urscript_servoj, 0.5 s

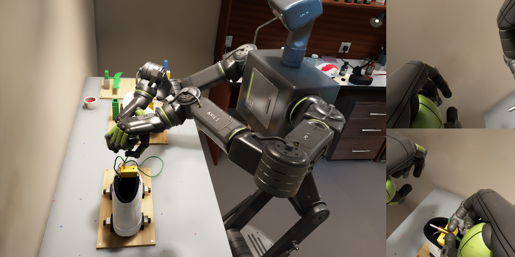R joints 55 16 -40 105 49 -80 69, 512 49 1087, -11 66 -74, 99 10 -7, 0, tips 17 36 106, 19 53 108, 7 44 67, -10 42 60, -21 40 54. L joints 102 38 -95 115 35 -83 69, 568 140 1124, 44 25 -86, -90 16 -41, 6, tips 17 -32 107, 18 -63 108, 6 -44 73, -10 -40 64, -22 -39 59. Torso joints 454. Base. Camera 655 782 1657, -33 -76 -56, -94 32 11
servoj([0.9581, 0.2818, -0.6936, 1.8275, 0.8525, -1.3987, 1.1980]) # right
rq_move(255) # right
set_thumb([0.017, 0.036, 0.106]) # right
set_index([0.019, 0.053, 0.108]) # right
set_middle([0.007, 0.044, 0.067]) # right
set_ring([-0.010, 0.042, 0.060]) # right
set_little([-0.021, 0.040, 0.054]) # right
servoj([1.7720, 0.6702, -1.6605, 2.0089, 0.6105, -1.4431, 1.2104]) # left
rq_move(238) # left
set_thumb([0.017, -0.032, 0.107]) # left
set_index([0.018, -0.063, 0.108]) # left
set_middle([0.006, -0.044, 0.073]) # left
set_ring([-0.010, -0.040, 0.064]) # left
set_little([-0.022, -0.039, 0.059]) # left
set_torso([0.454])
set_base([0.000, 0.000, 0.0000])

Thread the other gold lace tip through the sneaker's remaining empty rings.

servoj([0.8778, 0.2635, -0.8043, 2.1353, 0.4157, -1.6096, 1.6001]) # right
set_thumb([0.017, 0.038, 0.105]) # right
set_index([0.019, 0.050, 0.107]) # right
set_ring([-0.010, 0.042, 0.059]) # right
set_little([-0.021, 0.041, 0.054]) # right
servoj([1.8345, 0.6753, -1.6508, 1.9071, 0.8390, -1.3323, 0.8875]) # left
rq_move(239) # left
set_thumb([0.016, -0.031, 0.106]) # left
set_middle([0.006, -0.043, 0.074]) # left
set_ring([-0.010, -0.041, 0.066]) # left
